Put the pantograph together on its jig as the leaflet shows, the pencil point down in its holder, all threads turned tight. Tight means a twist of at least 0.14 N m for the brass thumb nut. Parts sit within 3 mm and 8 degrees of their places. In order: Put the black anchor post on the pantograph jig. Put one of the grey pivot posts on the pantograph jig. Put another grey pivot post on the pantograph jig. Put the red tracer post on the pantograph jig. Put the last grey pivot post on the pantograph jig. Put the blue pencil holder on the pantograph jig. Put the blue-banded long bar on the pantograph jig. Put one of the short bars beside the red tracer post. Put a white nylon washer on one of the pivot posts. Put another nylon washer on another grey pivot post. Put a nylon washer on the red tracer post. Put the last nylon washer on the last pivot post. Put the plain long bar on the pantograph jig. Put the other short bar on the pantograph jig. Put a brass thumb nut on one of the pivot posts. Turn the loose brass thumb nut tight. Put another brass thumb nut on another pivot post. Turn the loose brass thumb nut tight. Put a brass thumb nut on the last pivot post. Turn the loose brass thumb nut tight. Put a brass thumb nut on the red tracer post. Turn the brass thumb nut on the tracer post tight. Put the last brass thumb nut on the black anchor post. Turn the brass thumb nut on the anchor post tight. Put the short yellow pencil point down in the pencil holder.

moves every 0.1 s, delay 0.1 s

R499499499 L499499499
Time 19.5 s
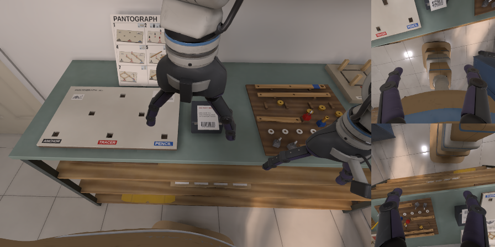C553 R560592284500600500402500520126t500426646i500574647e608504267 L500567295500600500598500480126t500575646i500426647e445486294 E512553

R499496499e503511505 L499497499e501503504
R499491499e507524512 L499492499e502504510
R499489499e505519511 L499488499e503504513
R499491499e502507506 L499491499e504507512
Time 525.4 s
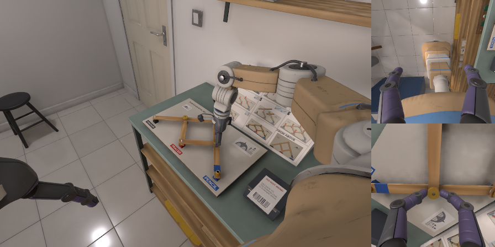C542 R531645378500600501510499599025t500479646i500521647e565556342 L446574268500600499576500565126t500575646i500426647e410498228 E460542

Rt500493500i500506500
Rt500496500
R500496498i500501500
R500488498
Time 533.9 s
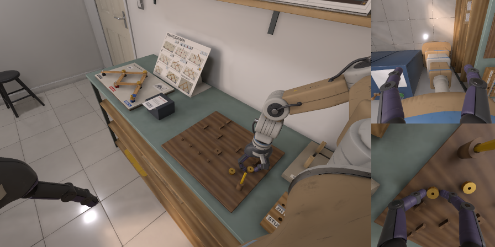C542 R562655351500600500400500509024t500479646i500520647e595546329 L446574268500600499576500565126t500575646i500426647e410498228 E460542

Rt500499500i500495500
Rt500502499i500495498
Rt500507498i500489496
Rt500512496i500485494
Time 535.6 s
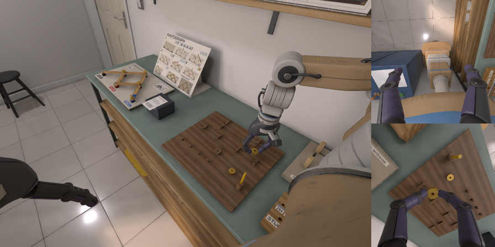C542 R557626352499600501403499477019t500481645i500517646e599542327 L445574268500600499576500565126t500575646i500426647e409498229 E460542

R473498506500451499500
R474498506500451500500
R473498506500451500500e476494516
R474498506501451500500
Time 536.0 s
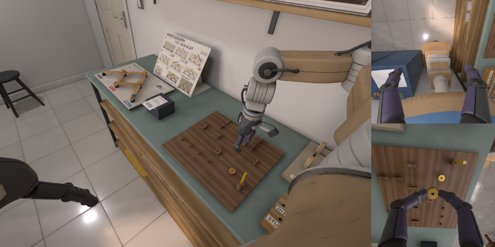C542 R546626355500600500441500419019t500481645i500517646e589540334 L446574268500600499576500565126t500575646i500426647e410498228 E460542

R473497507501450500500
R474498506500451500500e473492513 Le501501501
R474498506500452500500e473491512
R474498506500452500500e473492511
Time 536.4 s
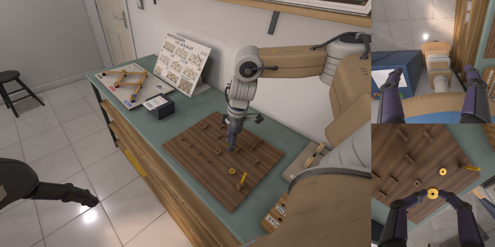C542 R535626358500600500509500400019t500481645i500517646e578537339 L446574268500600499576500565126t500575646i500426647e410498228 E460542

R474498506500451500500
R474498506501450500500
R474498506501450500500
R474498506500451500500
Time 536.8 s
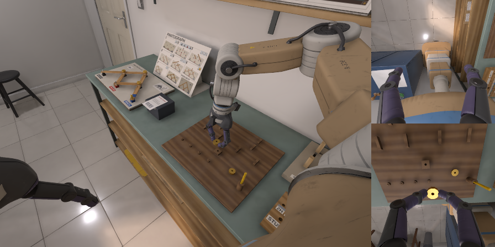C542 R524626361501600500572500431019t500481645i500517646e567535343 L446574268500600499576500565126t500575646i500426647e410498228 E460542

R474498506500452500500
R474498506500450501500e471494504
R474497506500450501500e469493502
R474497506501452500500e469495501
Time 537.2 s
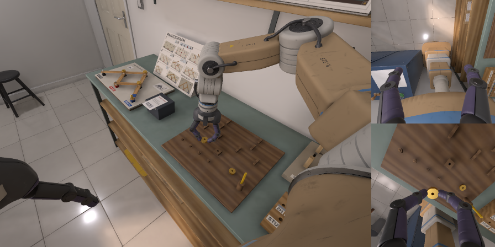C542 R513627365500600499600500496019t500481645i500517646e555533344 L446574268500600499576500565126t500575646i500426647e410498228 E460542

R477498505501456500500
R480497504500464501500
R488498503500476500500
R494498501501487500500
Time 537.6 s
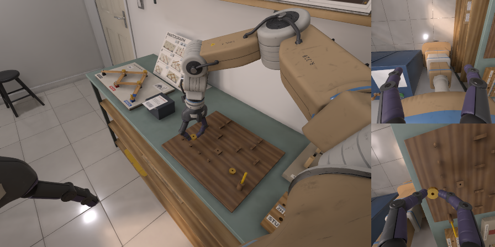C542 R504626367500600499587500550019t500481645i500517646e546531344 L446573268500600499576500565126t500575646i500426647e411497228 E460542

hold
hold
hold
hold
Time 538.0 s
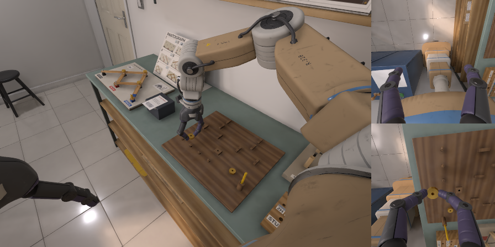C542 R503626368500600500582499557019t500481645i500517646e546531344 L446573268500600499576500565126t500575646i500426647e410497228 E460542

R500499498500500500500
R501499497
hold
hold
hold
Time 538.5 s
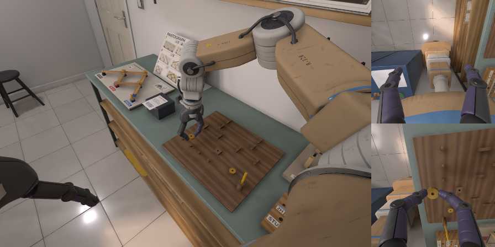C542 R503626367500600500582500557019t500481645i500517646e546531344 L446573268500600499576500565126t500575646i500426647e410497228 E460542

hold
B502500500
B505500500
B508500500
B511500500
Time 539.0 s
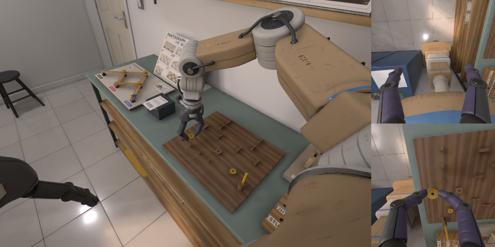C542 R503626368500600500582500557019t500481645i500517646e545531344 L446573268500600499576500565126t500575646i500426647e410497229 E460542

B514500500
B516500500
B518500500
B521500500
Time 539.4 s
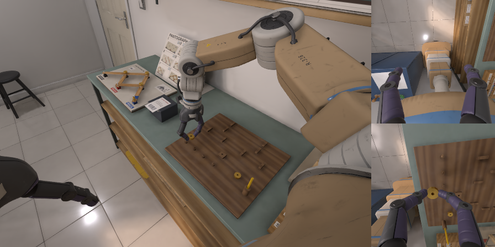C542 R503626367500600500582500557019t500481645i500517646e546531344 L446573268500600499576500565126t500575646i500426647e410497228 E460542

B524500500
B526500500
B528500500
B531500500
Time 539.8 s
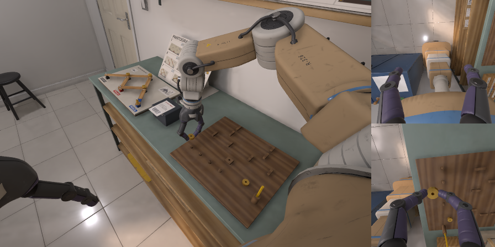C542 R503626367500600500582500557019t500481645i500517646e546531344 L446573268500600499576500565126t500575646i500426647e410497228 E460542

B533500501
B534500501
B537500500
B538500500
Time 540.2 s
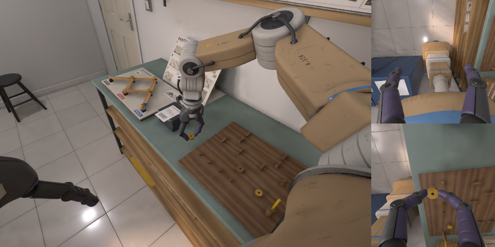C542 R503626367500600500582500557019t500481645i500517646e546531344 L446573268500600499576500565126t500575646i500426647e410497228 E460542

B541500500
B542500500
B543500500
B545500500
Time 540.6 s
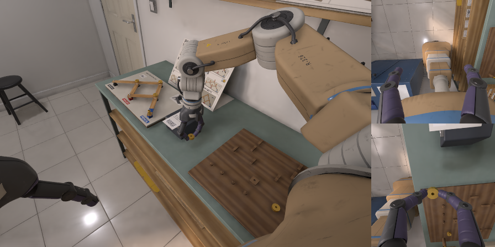C542 R503626367500600500582500557019t500481645i500517646e546531344 L446573268500600499576500565126t500575646i500426647e410497228 E460542

B546500500
B545500501
B547500501
B549500500
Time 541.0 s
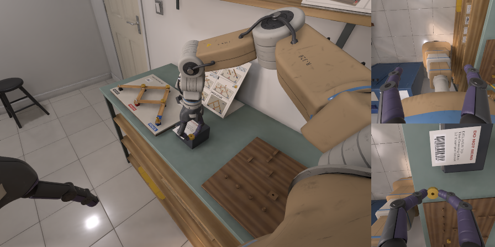C542 R503626367500600500582500557019t500481645i500517646e546531344 L446573268500600499576500565126t500575646i500426647e410497229 E460542

B548500500
B549500500
B549500500
B549500500
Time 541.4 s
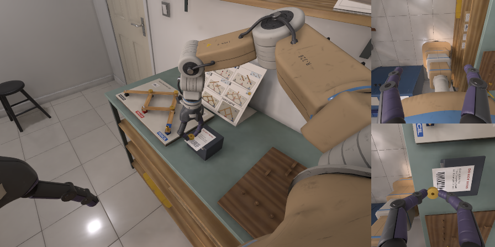C542 R503626367500600500582500557019t500481645i500517646e546531344 L446573268500600499576500565126t500575646i500426647e410497228 E460542

B549500501
B548500501
B548500500
B547500500
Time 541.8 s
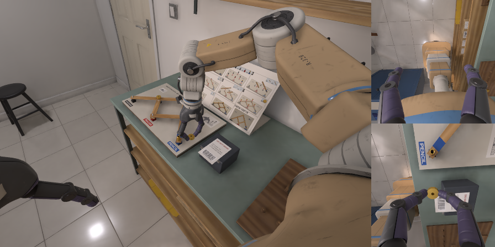C542 R503626367500600500582500557019t500481645i500517646e546531344 L446573268500600499576500565126t500575646i500426647e411497228 E460542

B547500500
B546499500
B544500500
B544500500
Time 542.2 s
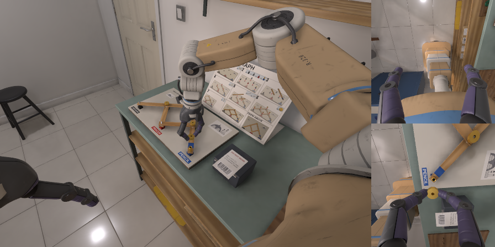C542 R503626367500600500582500557019t500481645i500517646e546531344 L446573268500600499576500565126t500575646i500426647e410497228 E460542

B542500500
B541500501
B540500501
B537500500
